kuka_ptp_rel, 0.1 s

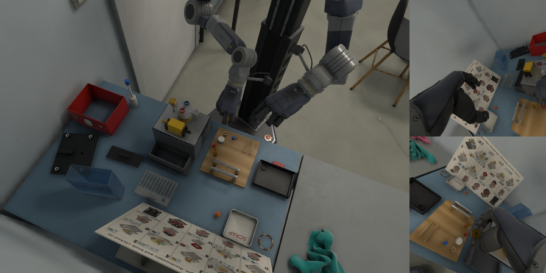R joints -4 26 -70 81 -7 -69 58, 395 121 193, 1 0 -100, 94 33 1, 18, tips 15 31 125, 24 63 126, 6 64 125, -10 42 56, -22 41 51. L joints 74 24 -52 119 47 -83 -20, 457 271 413, 25 -9 -97, -91 33 -26, 64, tips 15 -7 125, 24 -86 126, 7 -86 126, -10 -41 66, -21 -39 59. Torso joints 810. Base. Camera 898 404 1068, -38 -30 -88, -67 74 4

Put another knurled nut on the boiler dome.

R: PTP_REL {A1 4.16, A2 -0.11, A3 -0.01, A4 2.94, A5 1.64, A6 -0.93, A7 -4.11}
R: GRIP(3.2)
L: PTP_REL {A1 -0.01, A2 0.08, A3 0.04, A4 -0.01, A5 0.07, A6 -0.03, A7 0.04}
